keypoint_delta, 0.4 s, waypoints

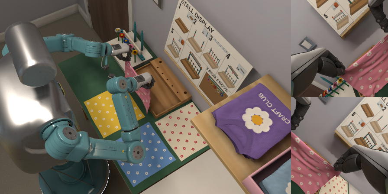R 28 1137 730, 26 95 16, 81 -30 50, 0, tips 14 43 125, 22 48 125, 6 51 125. L -72 1137 892, 26 95 16, -81 30 -50, 0, tips 14 -40 125, 22 -50 126, 5 -50 125. Base. Camera 1399, 1 86 51, 100 -2 0

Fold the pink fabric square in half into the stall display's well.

R495527497499501499499501499t506537480i496477488m499488493 L495527497499500500499500500t506463480i496526486m500512493
